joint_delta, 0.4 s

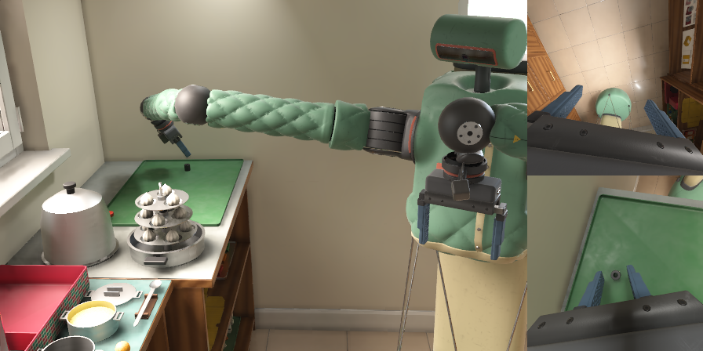R joints 111 59 92 69 -138 -77 -82, -32 -1082 82, -40 29 -87, 59 80 0, 41. L joints 112 43 -91 110 110 -97 68, 685 132 323, 0 0 -100, 0 -100 0, 110. Torso joints 529. Base. Camera 1648 388 830, -77 -52 -36, -54 84 -5

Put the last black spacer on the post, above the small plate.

R498505504496498507491500 B500500500
